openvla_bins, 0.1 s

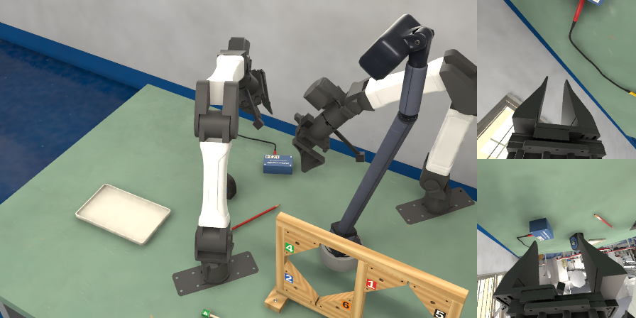R 180 2 1645, -60 55 58, -11 66 -74, 73. L 75 -129 1746, 44 30 85, -89 29 36, 31. Camera 1189, -4 -74 -67

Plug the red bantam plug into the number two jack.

129 128 125 128 128 128 250 128 128 128 128 128 128 105
